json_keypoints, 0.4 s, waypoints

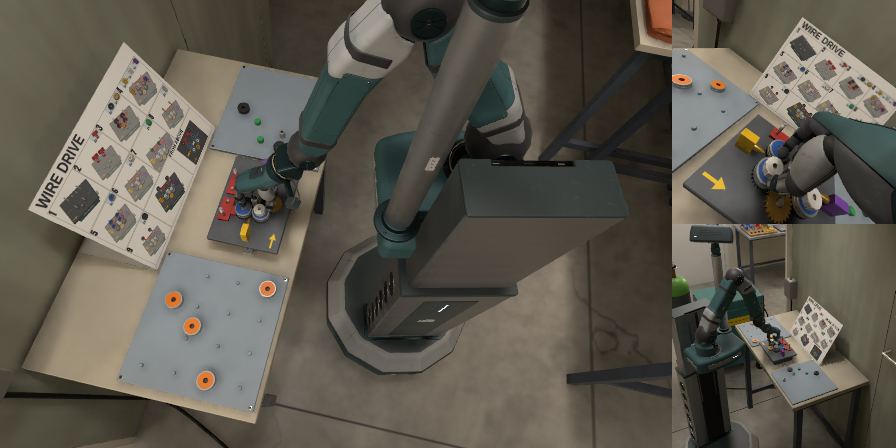R 41 463 957, -15 3 -99, 21 98 0, 19, tips 11 21 125, 15 66 125, 6 44 74. Base. Camera -375 330 1827, 39 -5 -92, -2 -100 5
{"arm": {"points": [59.1, 459.5, 1075.4, 36.6, 444.1, 957.0, 44.7, 481.9, 956.8], "thumb": [10.9, 21.3, 124.9], "index": [15.3, 66.3, 125.1], "middle": [5.8, 43.5, 74.3]}, "base": [0.0, 0.0, 0.000]}

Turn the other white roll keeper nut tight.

{"arm": {"points": [37.8, 441.7, 1074.5, 16.8, 429.7, 955.9, 21.9, 460.9, 956.1], "thumb": [17.3, 29.7, 124.0], "index": [15.3, 67.6, 124.9], "middle": [5.7, 43.6, 74.5]}, "base": [-0.1, 0.0, 0.001]}
